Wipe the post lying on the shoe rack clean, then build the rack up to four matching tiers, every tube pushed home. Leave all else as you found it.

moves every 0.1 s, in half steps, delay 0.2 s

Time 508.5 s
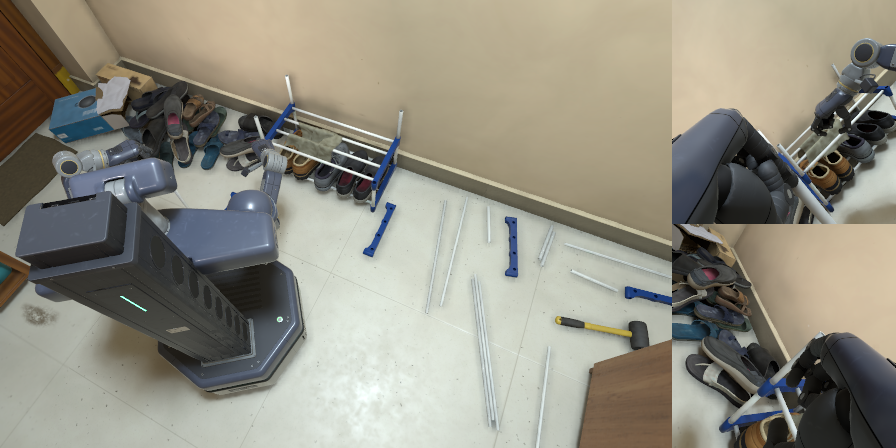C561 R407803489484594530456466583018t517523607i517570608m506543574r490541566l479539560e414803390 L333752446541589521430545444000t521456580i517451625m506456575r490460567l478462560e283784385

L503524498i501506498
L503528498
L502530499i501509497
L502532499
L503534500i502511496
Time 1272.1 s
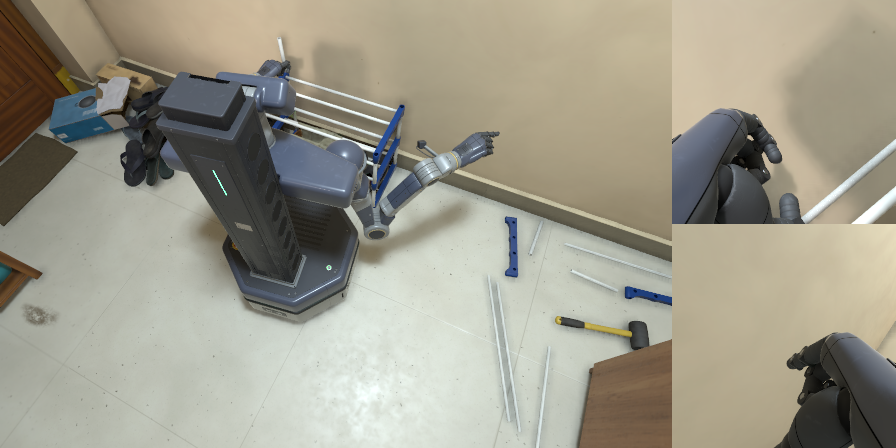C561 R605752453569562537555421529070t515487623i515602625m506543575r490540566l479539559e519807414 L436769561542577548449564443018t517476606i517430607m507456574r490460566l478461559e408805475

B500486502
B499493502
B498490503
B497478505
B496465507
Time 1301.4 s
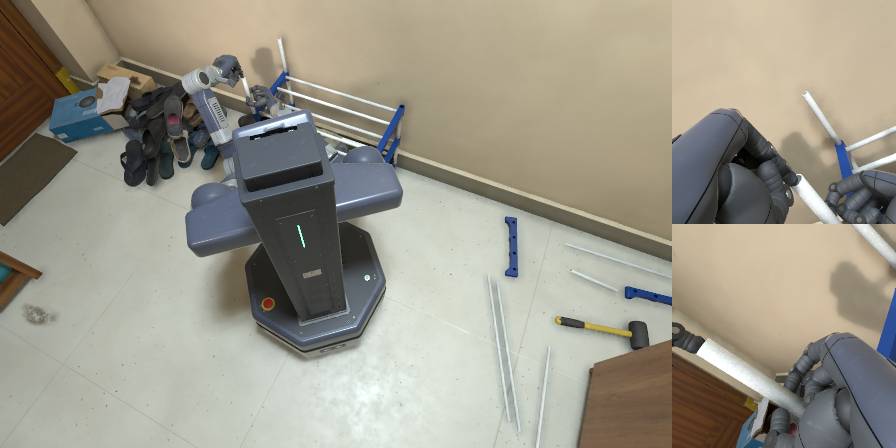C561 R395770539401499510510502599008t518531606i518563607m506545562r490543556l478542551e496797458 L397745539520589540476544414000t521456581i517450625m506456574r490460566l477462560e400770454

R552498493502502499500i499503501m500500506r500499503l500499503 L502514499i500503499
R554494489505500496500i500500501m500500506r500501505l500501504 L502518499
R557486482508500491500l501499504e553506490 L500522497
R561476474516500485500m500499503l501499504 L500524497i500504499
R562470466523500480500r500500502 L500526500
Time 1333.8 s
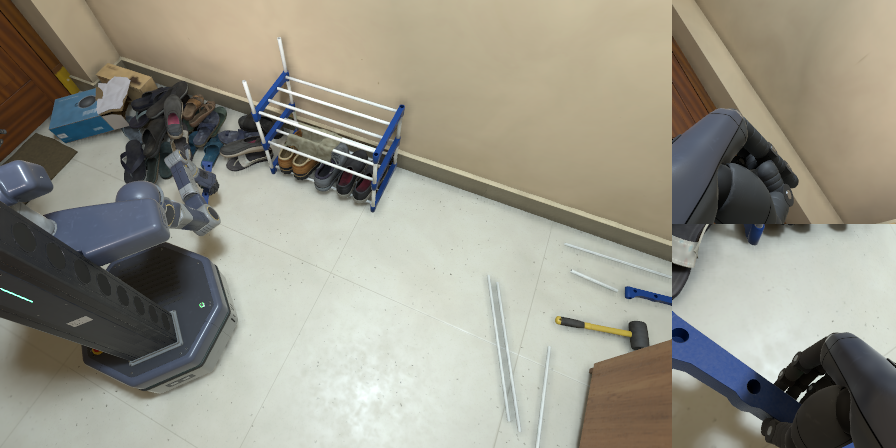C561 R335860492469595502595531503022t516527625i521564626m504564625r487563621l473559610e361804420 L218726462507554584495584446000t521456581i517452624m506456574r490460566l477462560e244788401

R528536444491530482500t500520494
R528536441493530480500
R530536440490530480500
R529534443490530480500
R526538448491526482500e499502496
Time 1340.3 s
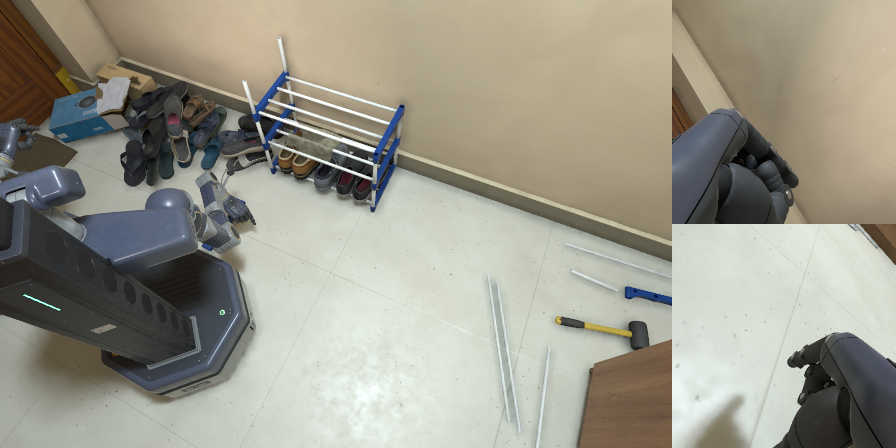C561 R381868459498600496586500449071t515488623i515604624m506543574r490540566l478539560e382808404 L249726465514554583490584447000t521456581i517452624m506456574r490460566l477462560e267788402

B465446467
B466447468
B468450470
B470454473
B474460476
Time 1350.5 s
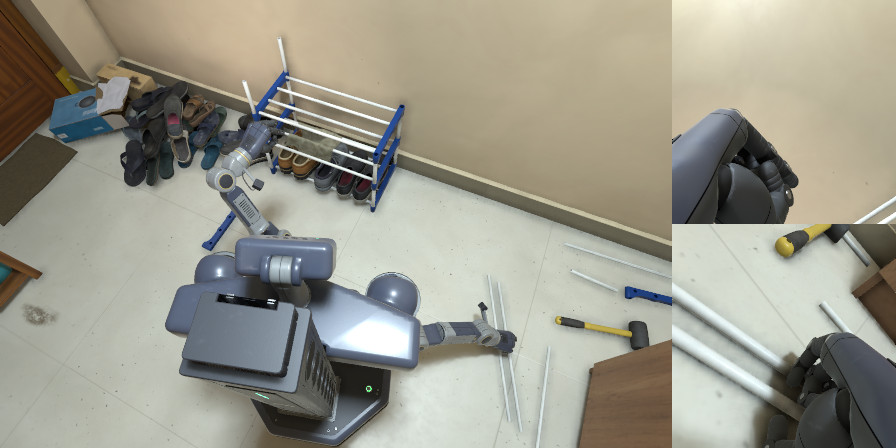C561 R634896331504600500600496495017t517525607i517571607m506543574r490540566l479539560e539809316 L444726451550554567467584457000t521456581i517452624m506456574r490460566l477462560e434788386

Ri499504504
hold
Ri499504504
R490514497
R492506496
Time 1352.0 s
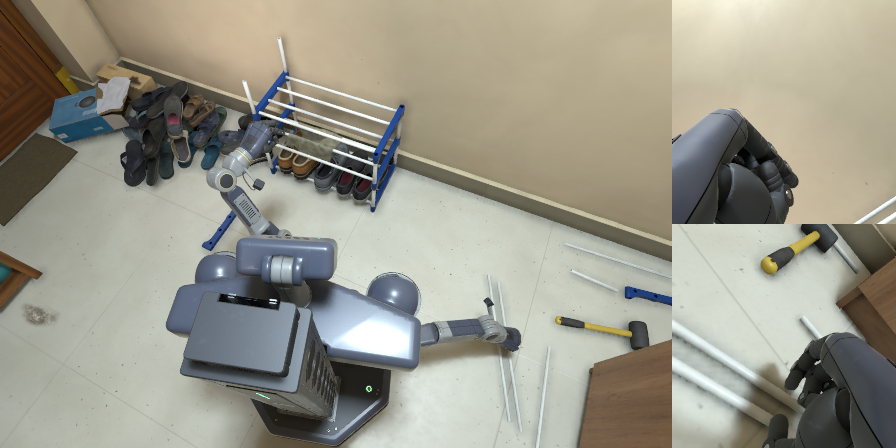C561 R634882330500600500600500495014t517526607i517567608m506543574r490540566l479539560e534810316 L444726451550554567467584457000t521456581i517452624m506456574r490460566l477462560e435788387

R499526498
R497542500
R497552500501498502500
R497550500
R500540500
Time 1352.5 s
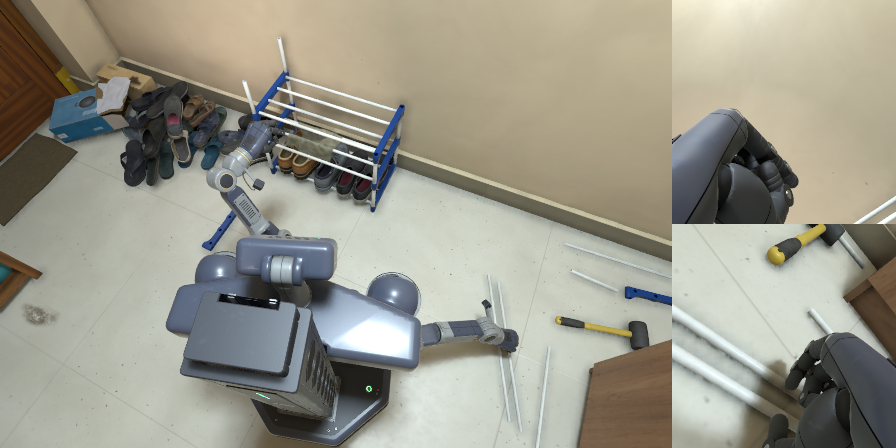C561 R634889330500600500600500495014t517527607i517567608m506543574r490540566l479539560e536810316 L444726451550554567467584457000t521456581i517452624m506456574r490460566l477462560e435788387

R500528500
R497522500e512494496
Re509496496
Rt500502500i500497501
R487520500499500506500t500503500
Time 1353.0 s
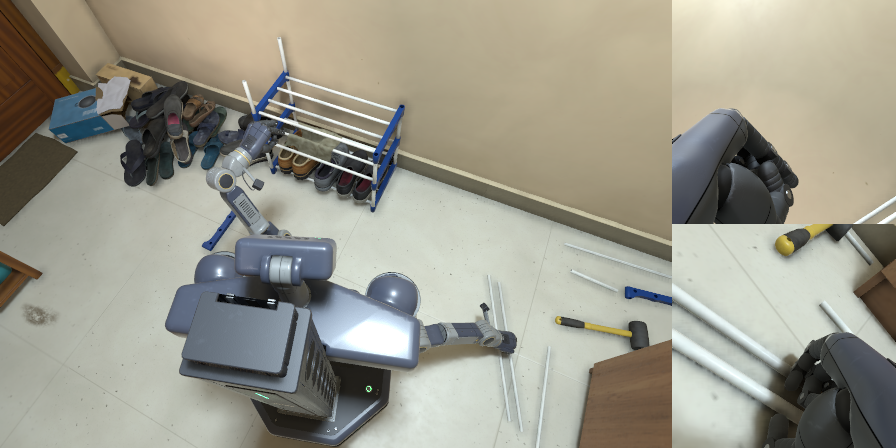C561 R635895330502600501600498496013t517527607i518566607m506543574r490540566l479539560e541808316 L444726451551554567467584457000t521456581i517452624m506456574r490460566l477462560e435788386

Ri500497501
Rt500503500i500497501
Rt500503500i500496501
Rt500503500
Rt500503500i500496501
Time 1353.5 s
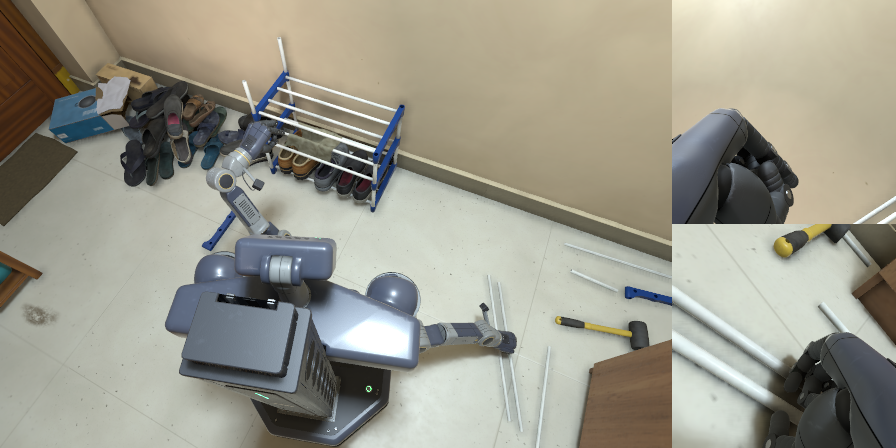C561 R635895330503600501600497496009t517530607i518564607m506543574r490540566l479539560e541808316 L444726451550554567467584457000t521456581i517452624m506456574r490460566l477462560e435788386

Rt500503500i500497501
Ri500497501
Rt500503499i500497501
Ri500497501
Rt500499500i499502502
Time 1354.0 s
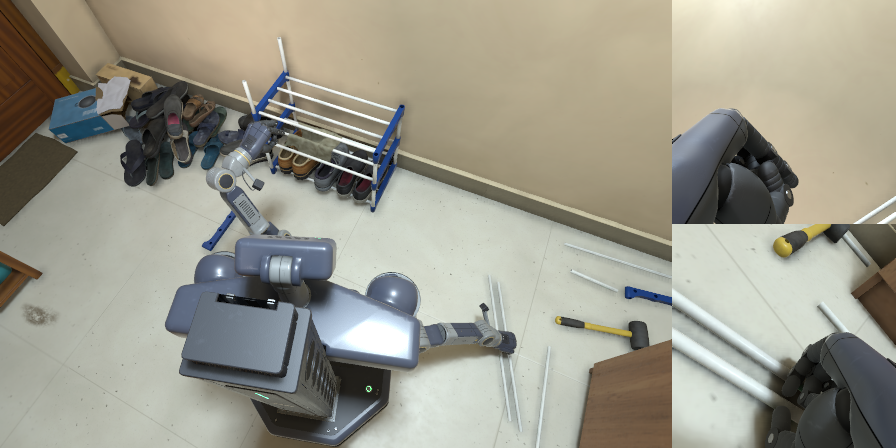C561 R635895330503600501600497496001t517534607i518558606m506543574r490540566l479539560e541808316 L444726451550554567467584457000t521456581i517452624m506456574r490460566l477462560e435788386

Rt501507496i501496499m500500499r500500499l500500499
Rt502511493i502493496m500500497r500500497l500500497
Rt501510495i501494498
Rm500500497r500500497
Rt500507496i499500504m500500497r500500497l500501498
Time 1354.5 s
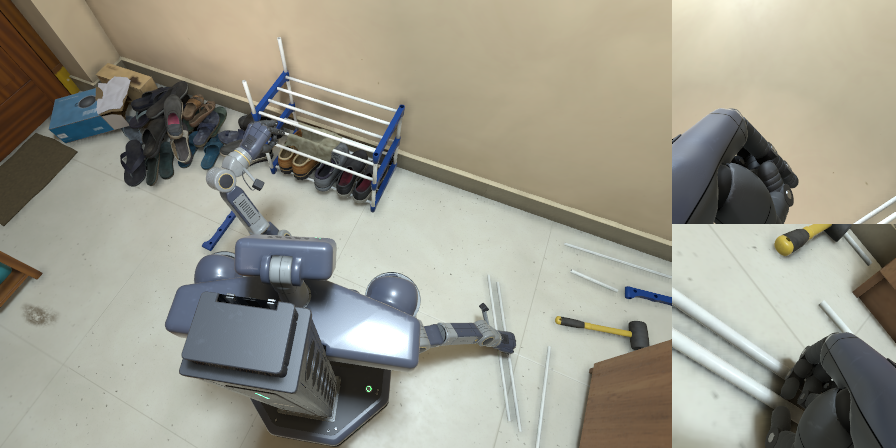C561 R635896330502600501600498496000t518534607i520554603m506543572r490540564l479539558e541808316 L444726451550554567467584457000t521456581i517452624m506456574r490460566l477462560e435788386

Ri499501505r500501498
hold
hold
Rt501509495i499500504
Ri500499503
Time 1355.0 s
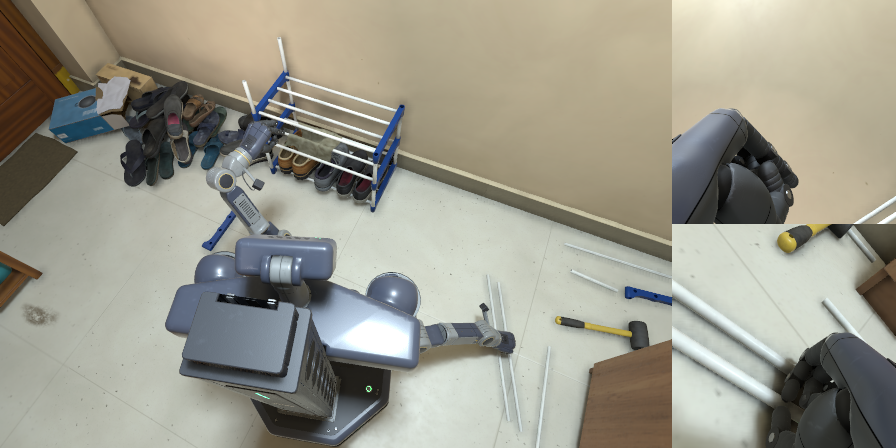C561 R634896330501600501600499496000t518534607i520552601m507543569r490541561l479540555e541808316 L444726451550554567467584457000t521456581i517452624m506456574r490460566l477462560e435788386

Rt501504498i500500502
Rt500499500i500499500
Rt500498500i500501500
Rt500496501i500503501
Rt500495501i499505502
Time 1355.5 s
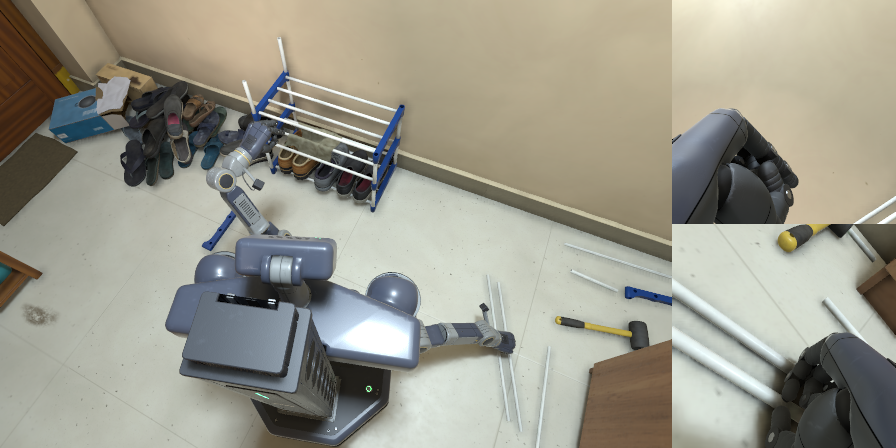C561 R634897330501600501600499496000t518533607i520552600m507543569r490541561l479540555e541808316 L444726451550554567467584457000t521456581i517452624m506456574r490460566l477462560e435788386

Rt499492500i497511505m500500502r500500501l500500501
Ri497516509m500500503r500500502l500500502
Rt499494500i496518510m500499503
Rt500498500i498511506m500500502r500500502l500500502
Rt500498501i499503502m500500502r499500502
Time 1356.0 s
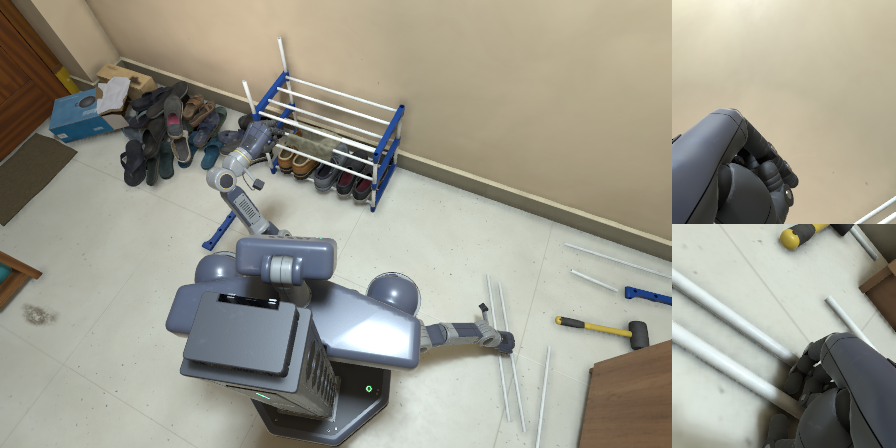C561 R634897331500600501600500496012t517526606i518564605m507543571r491541563l478540557e541808316 L444726451550554567467584457000t521456581i517452624m506456574r490460566l477462560e435788386

Rm500501502r500499503l501499502
Rt500502500i500497500m500501500r500499501l501499501
Rt501506499i501494499m500500497r500500497l501500498
Rt501507498i501493498r500500497
Ri501496499m500500497r500500497
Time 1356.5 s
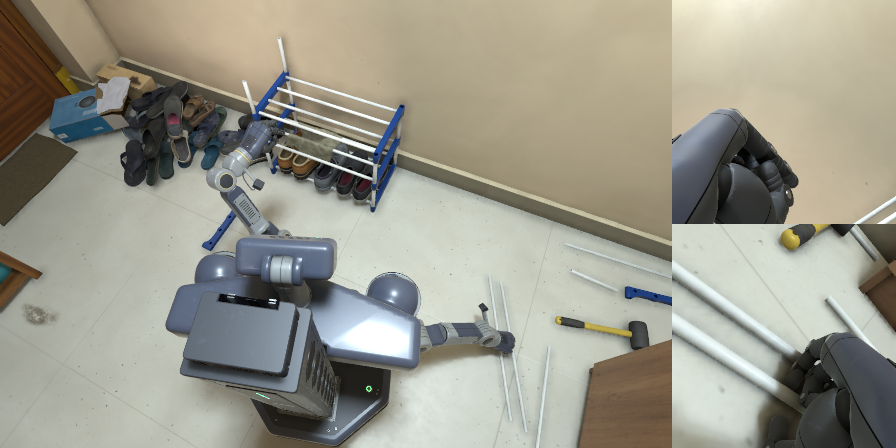C561 R634897331500600500600500496015t517526606i517567607m507544573r490540565l479539559e541808316 L444726451550554567467584457000t521456581i517452624m506456574r490460566l477462560e435788386

Rt500502500i500500501m500500497r500500497l500500498
R499502498t500498501i500503501m500500497l500500498
R499500498i499503502m500500497r500500497l500500498
R499494498t500496502i499504502r500501499
R502482499m500500501
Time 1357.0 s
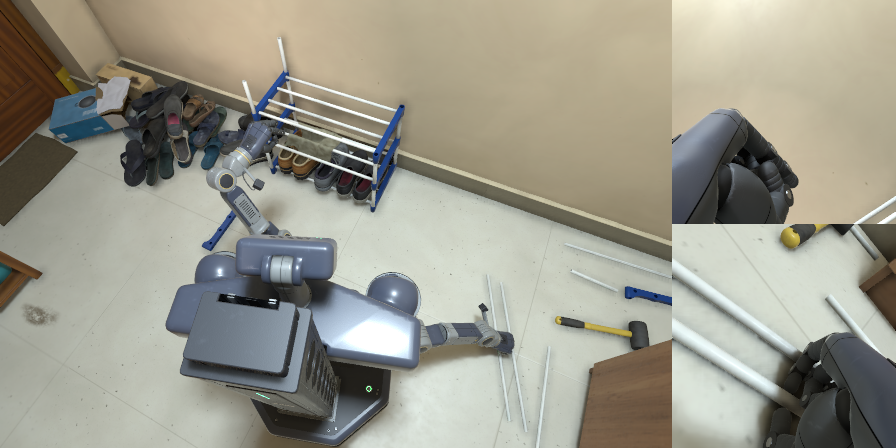C561 R634898330500600500600500496007t518531604i518562605m507543568r490540560l479540555e541808316 L444726451550554567467584457000t521456581i517452624m506456574r490460566l477462560e435788386

R504468499t499497501i499503501m500500508r500500506l500499505
R504456499m500500506
R503448500t500499500m500500505
R503446500
R500456500
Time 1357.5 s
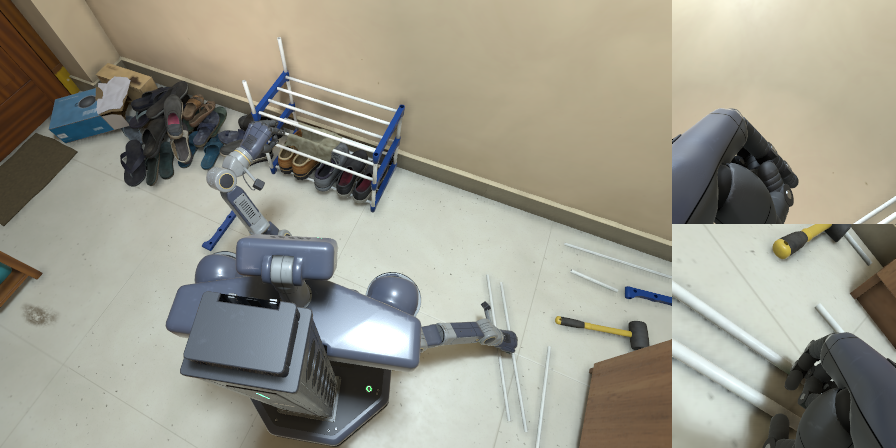C561 R634890330500600500600500496014t517527606i517567607m507543573r491540565l479539559e538809315 L444726451550554567467584457000t521456581i517452624m506456574r490460566l477462560e435788386

R500470500
R499486498
hold
hold
hold
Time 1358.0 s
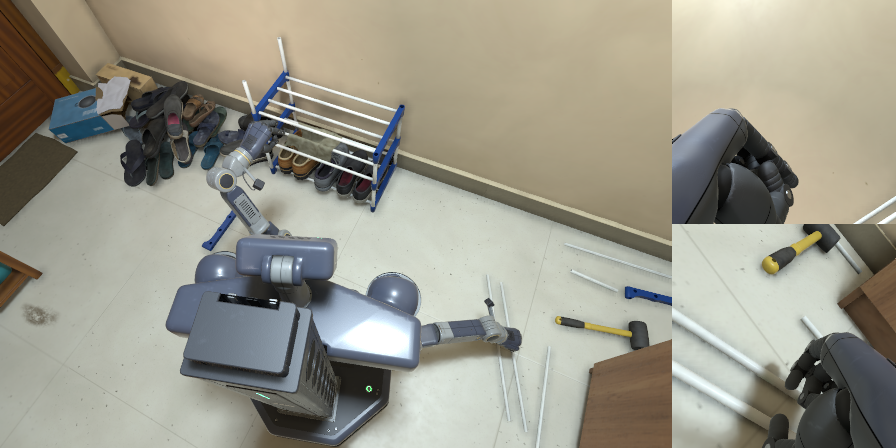C561 R634882330500600500600500496014t517527606i517567607m507543574r490540565l479539559e535810315 L444726451550554567467584457000t521456581i517452624m506456574r490460566l477462560e435788386

hold
R501498502
R503498500
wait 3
R496512501
R493526500
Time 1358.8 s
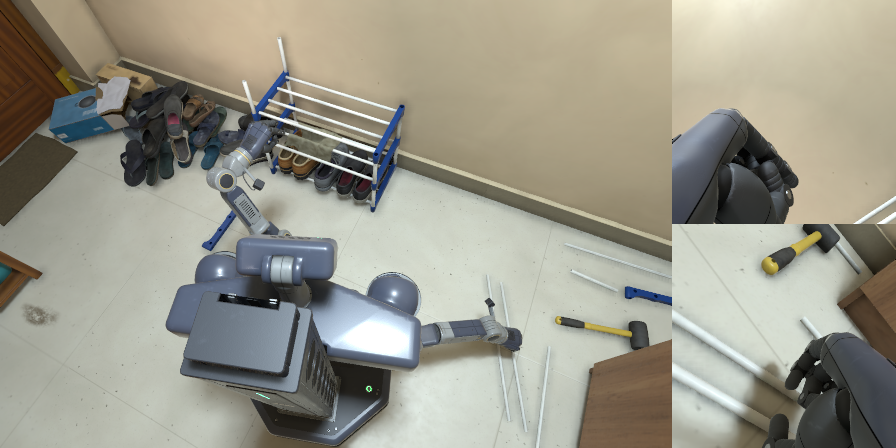C561 R635882330500600500600500496014t517527606i517567607m507543574r490540565l479539559e535810315 L444726451550554567467584457000t521456581i517452624m506456574r490460566l477462560e435788386

R491542502
R491550502
R493548500
R497540500
R500528500
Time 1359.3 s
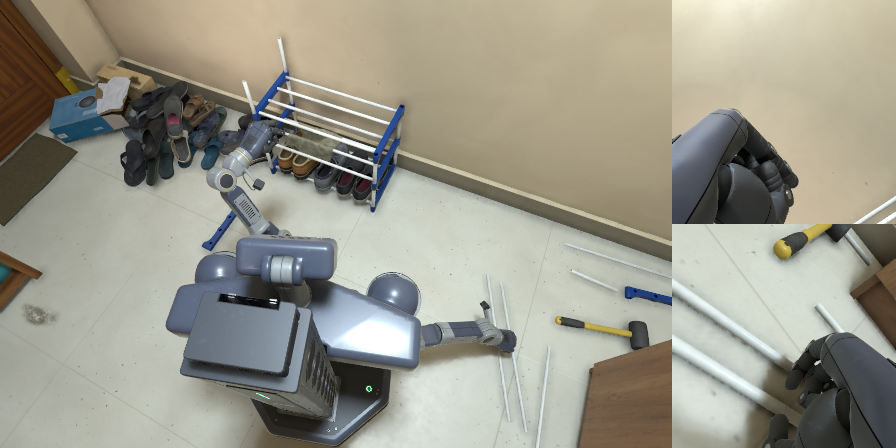C561 R633892330499600500600501496014t517527606i517567607m507543574r490540565l479539559e537809316 L444726451550554567467584457000t521456581i517452624m506456574r490460566l477462560e435788386

R500518500
hold
R497504500
Rt500505500i500496501
hold
hold
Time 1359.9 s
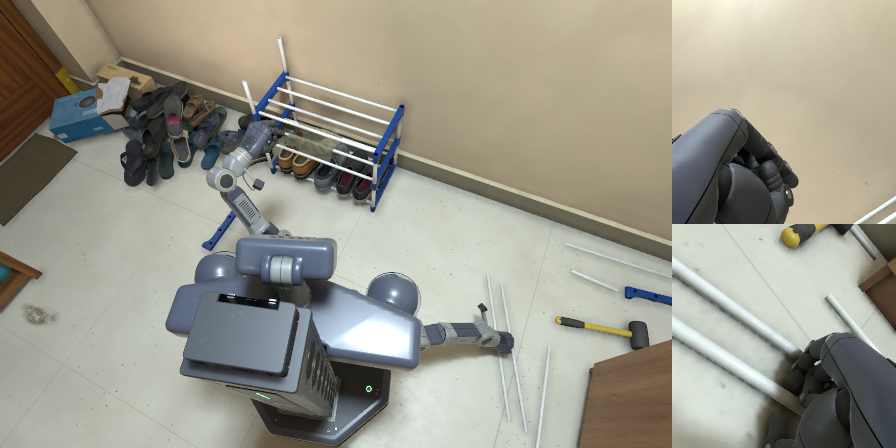C561 R633897330500600500600500496013t517526606i517567607m507543574r490540565l479539559e540808316 L444726451550554567467584457000t521456581i517452624m506456574r490460566l477462560e435788386

Ri500495500
Rt500502500
Ri500495500
Rt500502500i500496500
Rt500503500i500496500
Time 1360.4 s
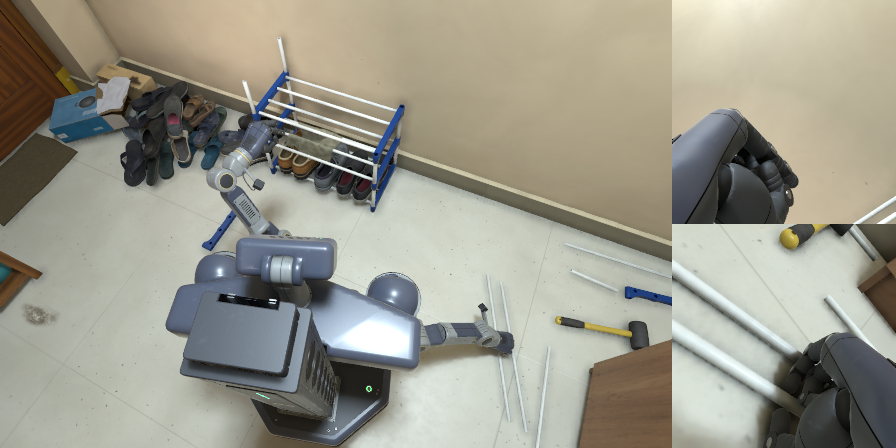C561 R634897330501600500600499496006t517532606i518562607m507543574r490540565l479539559e541808316 L444726451550554567467584457000t521456581i517452624m506456574r490460566l477462560e435788386

Ri500495500
Rt500503500
Rt501502498i501497498
Rt501509494i502490494m500500498r500500498l500500498
Rt502516489i503484489m500500497r500500497l501500497
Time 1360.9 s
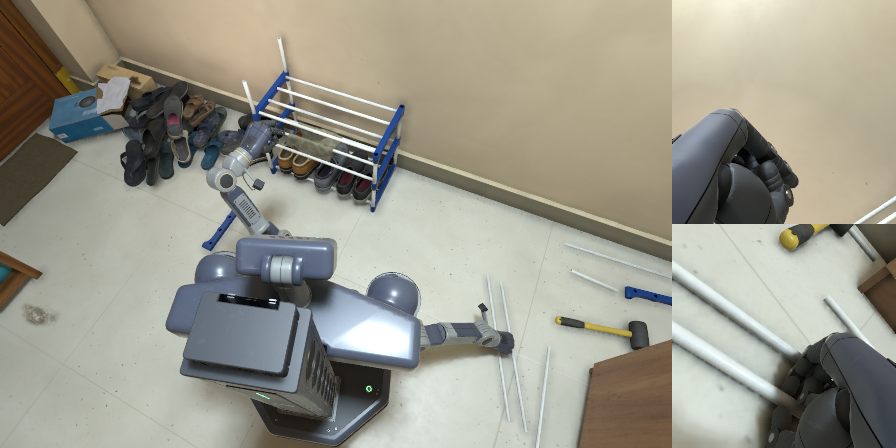C561 R634897330501600500600499496002t517534607i518559608m507543574r490540565l479539559e541808316 L444726451550554567467584457000t521456581i517452624m506456574r490460566l477462560e435788386

Rt502518490i503483490m500500497
Ri503483490m500500497r500500497l501501497
Rm500500497r500500497
Rm500500497l500500498
Rm500500497r499500497l500500498
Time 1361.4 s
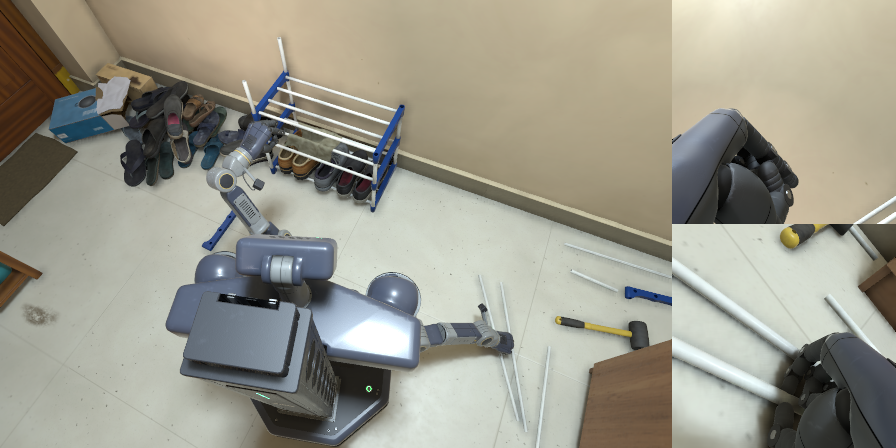C561 R633898330500600500600500496000t517537604i520558606m507543571r491540562l479539556e540808316 L444726451550554567467584457000t521456581i517452624m506456574r490460566l477462560e435788386

hold
R494498499m500500497r500501497l500501498
R496486498
R498468501500500500500
R502446509i503483489m500501498r499501499l500501499
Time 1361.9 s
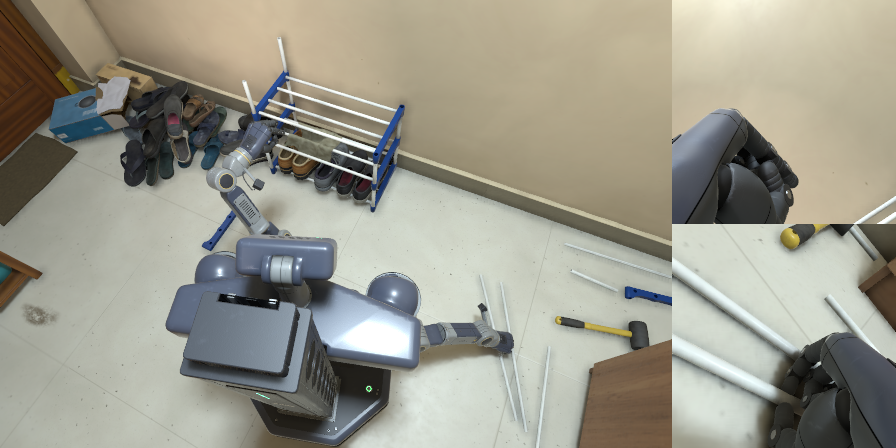C561 R633897330500600500600500496000t517537605i519558607m507543566r490540558l479540553e540808316 L444726451550554567467584457000t521456581i517452624m506456574r490460566l477462560e434788386

R499440526505498496500
R501440547509496496500
R500446570515494496500t504517491m500501499r500501499l500501499
R502448586518492494500e496500498
R502450592520492493500
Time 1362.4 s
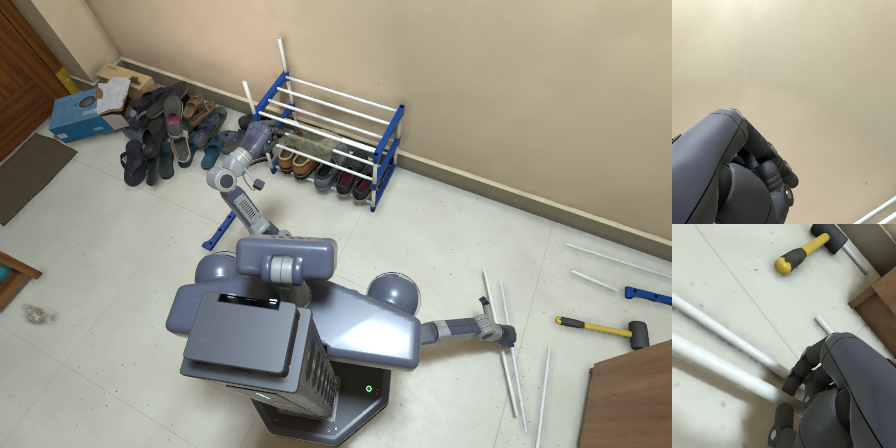C561 R633885336502600504600498497000t517537605i518558607m507544563r490542557l478541551e533810316 L444726451550554567467584457000t521456581i517452624m506456574r490460566l477462560e435788386

R504448592520494493500
R501448594520494493500
R499448591520492493500
R492450589521492494500
R484448588520492497500
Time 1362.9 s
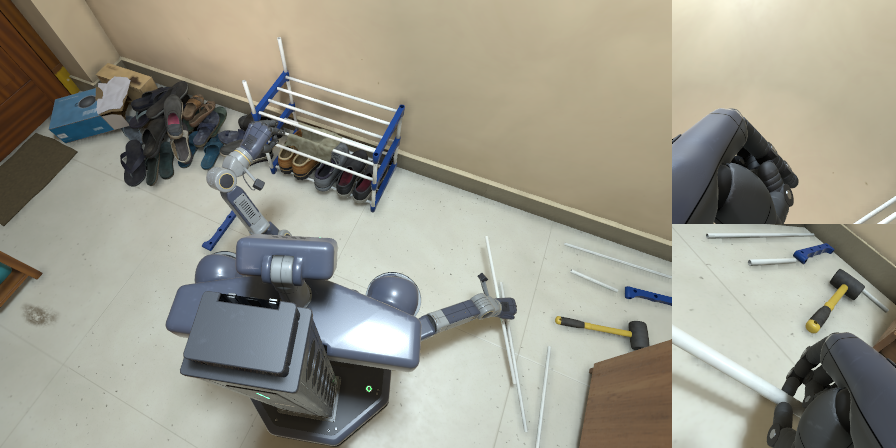C561 R634871362508597521600492503000t518537605i518558607m507545563r490542556l478542551e533810317 L444726452550554567467584457000t521456581i517452624m506456574r490460566l477462560e435788386

R472446586520490497500
R466444584522490499500
R462446582520490500500
R463446581520490500500
R463446581521490501500
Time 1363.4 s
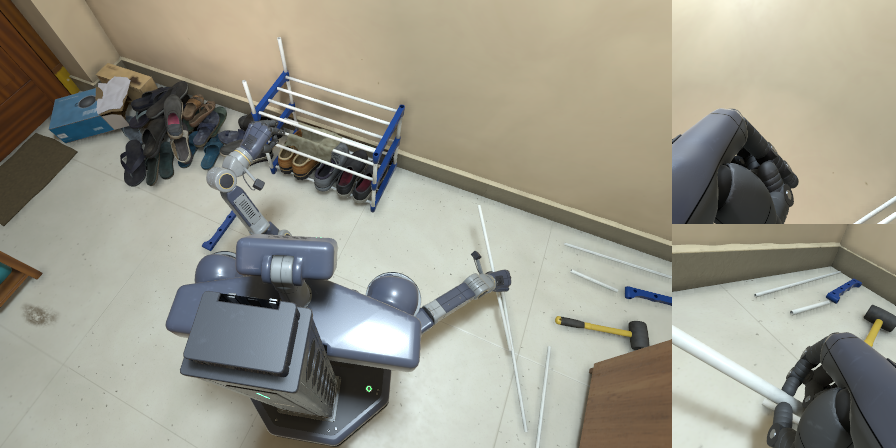C561 R628856386508591540599488509000t518537605i518558607m507545563r490542556l478542551e533810319 L444726452550554567467584457000t521456581i517452624m506456574r490460566l477462560e435788386

R463444581521488501500e512498503
R458444577520488500500e511498502
R452444572521490501500
R442444566521488504500
R436444561519486506500
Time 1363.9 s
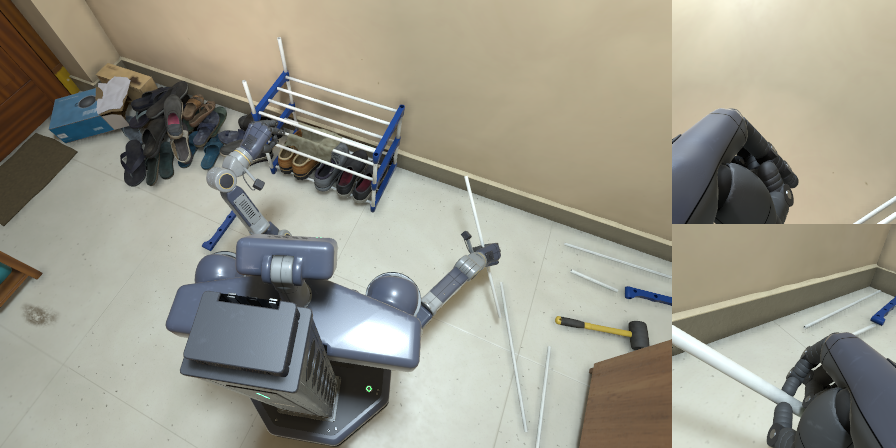C561 R617841409502582557598486516000t518537605i518558607m507545563r490542556l478542551e535810320 L444726452550554567467584457000t521456581i517452624m506456574r490460566l477462560e435788386

R432444556519486506500
R432444556520486507500
R432444556519486508500i504482488r500501500
R431442558518486507500
R430442553519486506500
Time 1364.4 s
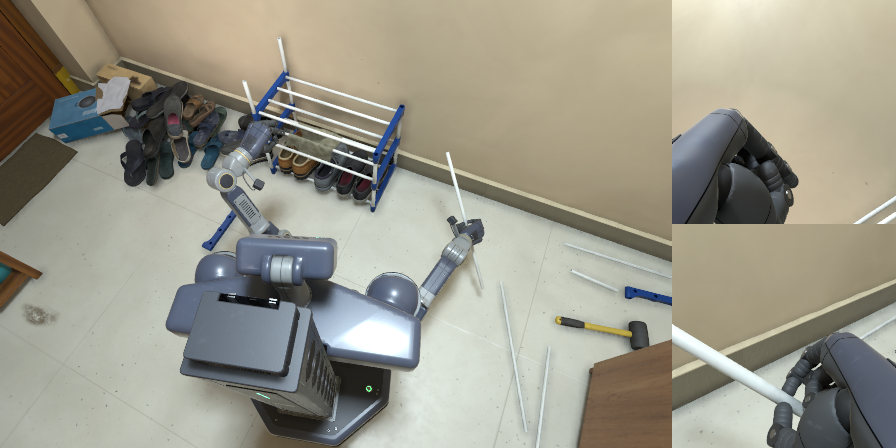C561 R599826427491570571596487526000t518537605i518558607m507545563r490542556l478542551e533810322 L444726451550554567467584457000t521456581i517452624m506456574r490460566l477462560e435788386

R429444549519486508500
R425444540517486510500
R419442529517484510500
R415442524517482512500e502500499
R414444522515482514500e504500499
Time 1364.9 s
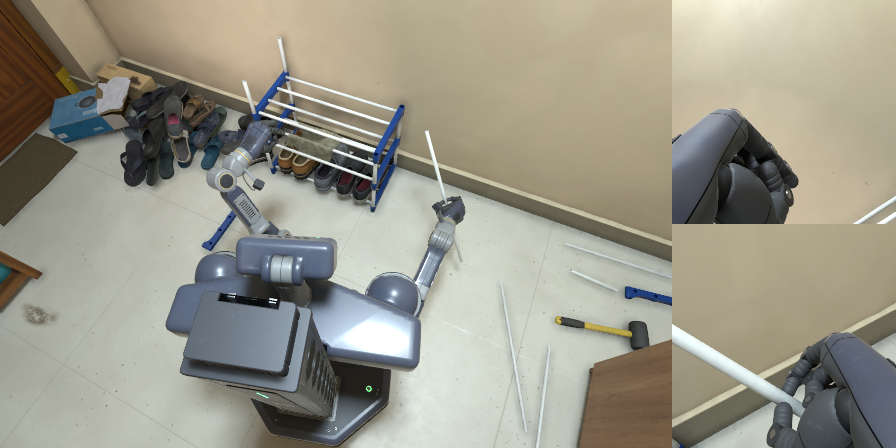C561 R579810441476556579593489536000t518537605i519557607m507545563r490543556l478542551e534810324 L444726452550554567467584457000t521456581i517452624m506456574r490460566l477462560e435788386

R414444520516484511500e501500504
R414444520516482511500
R414444520515482514500
R412442516515482514500
R413444508515482514500
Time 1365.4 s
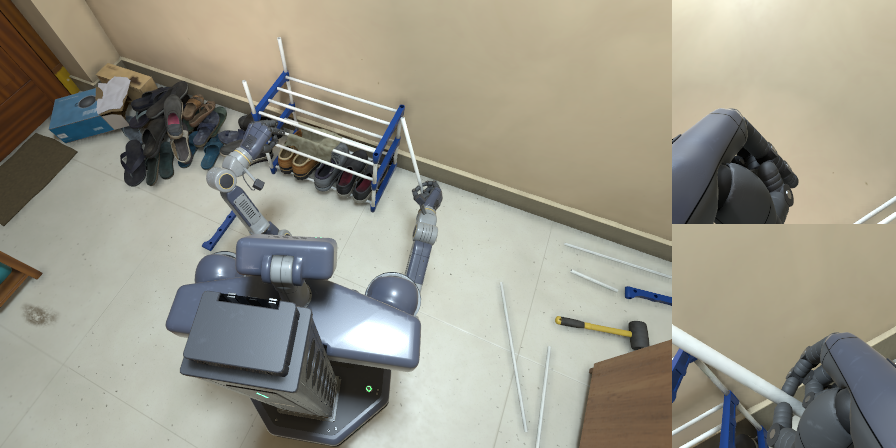C561 R554794448458540581587492549000t518537605i519557607m507545563r490543556l478542551e534810325 L444726451550554567467584457000t521456581i517452624m506456574r490460566l477462560e435788386

R415444497514480515500
R413444488511480514500
R414446482511480514500
R414446480512478516500
R414444480512478516500
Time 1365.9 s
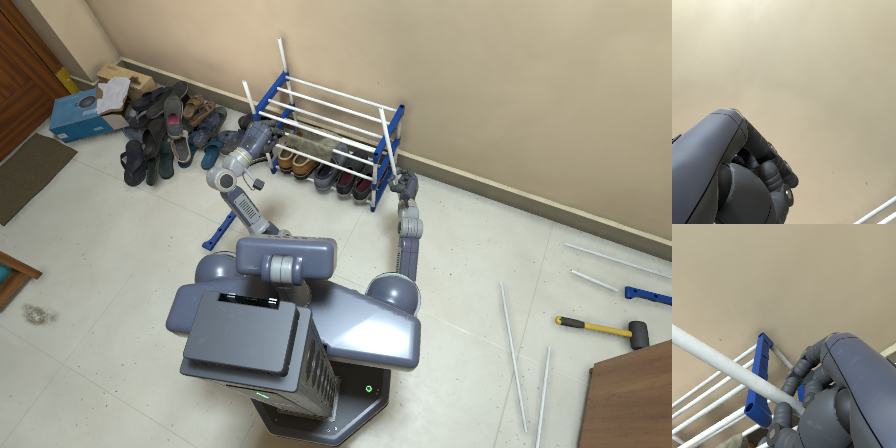C561 R530778449439523576578497563000t518537605i519557607m507545563r490543556l478542551e533810327 L444726452550554567467584457000t521456581i517452624m506456574r490460566l477462560e435788386

R414446480511478514500e507498510
R414448480511480514500e510496513
R428454482510482513500
R448466487507486510500
R470480493504492505500
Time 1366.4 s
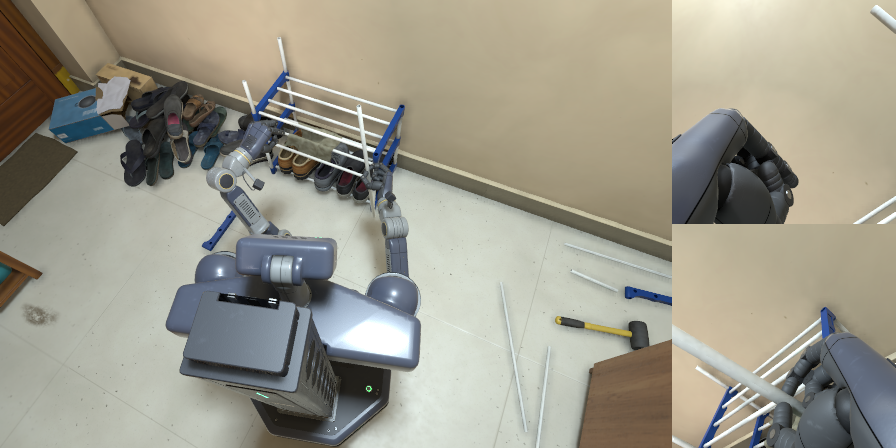C561 R505763443423506564564500577000t518537605i519557607m507545563r490543556l478542551e534809329 L444726452550554567467584457000t521456581i517452624m506456574r490460566l477462560e435788386

R488490497t502516491i504482487
hold
hold
hold
Lt502498501i499494502m500500501
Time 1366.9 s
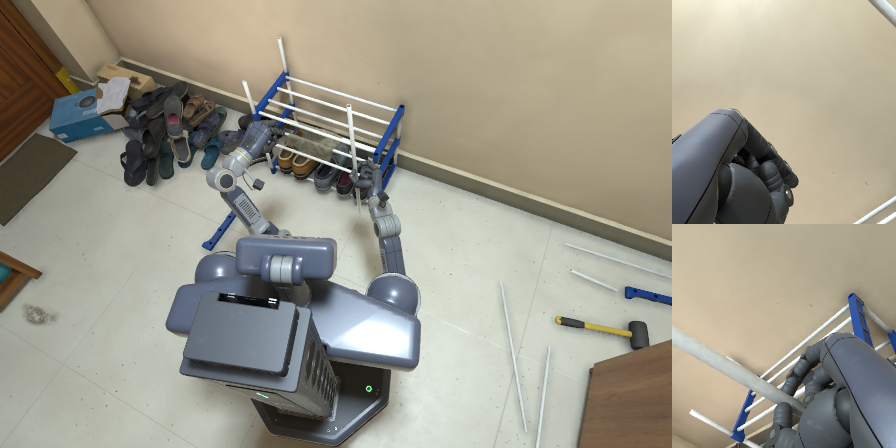C561 R497757441419500559559500581000t518537605i519557607m507545563r490543556l478542551e534809331 L444726452550554567467584457000t521456581i517452624m506456574r490460566l477462560e435788386

Lt513487506i498468504m499501515r500501506l500500501
Lt526472508i501436496m497471545r498492533l500501513
Lt531460502i505419477m497419544r495450553l493479539
Lt525456491i508438472m498398516r492406533l482436537
Lt511464484i509467478m501421488r490404499l480422515
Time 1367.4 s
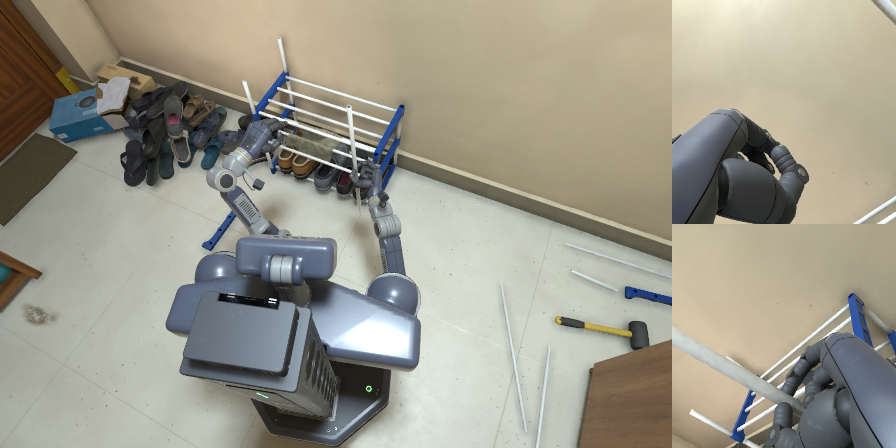C561 R497757441419501559559500581000t518537605i519557607m507545563r490543556l478542551e534809331 L444726452550554567467584457000t539439590i516408627m505447607r490460586l478463567e435788386

Lt501478486r498440478l486439491
Lt497491492i504494493m501489491l497471483
Lt497498499m500493493r502494494l502489491
Lt498499500i501497496r501497497l502494495 B500503503
B501514511
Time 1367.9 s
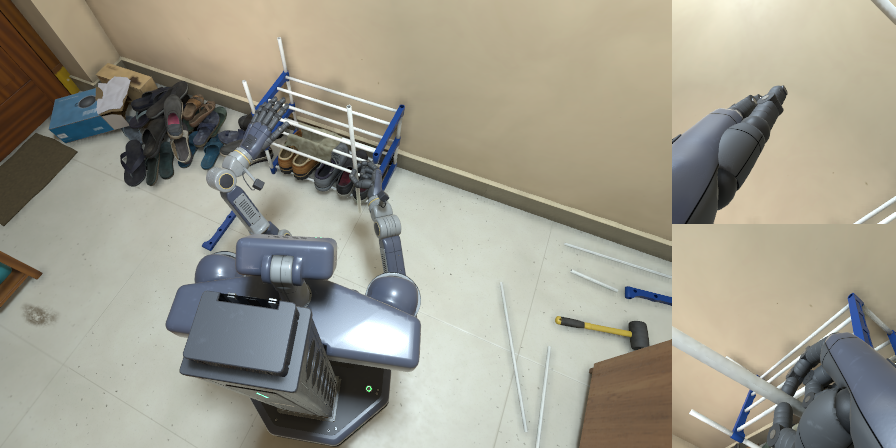C561 R497757441419501559559500581000t518537605i519557607m507545563r490543556l478542551e534809331 L444726452550554567467584457026t557396574i526359599m504351607r482358600l458381589e435788386

B503529522
R494500499500500500500 Lt501501500 B504543532
B504552539
Lt500500501 B504555542
B504554541
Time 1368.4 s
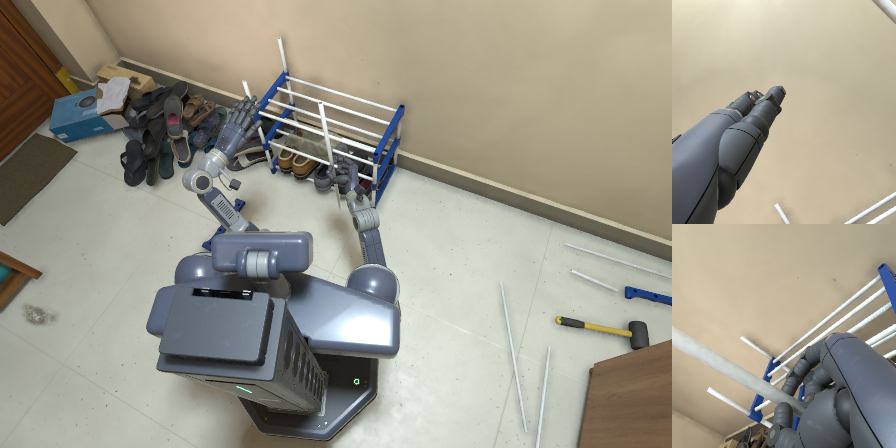C561 R473758446415500552552500585000t518537605i519557607m507545563r490543556l478542551e521809338 L419726453545555571470584454029t556396574i527357596m504347602r482355597l460377585e419788387

Lt499499500 B504549537
B503539529
R502498499 B502525519
Lt501500500 B501511509
B503509508
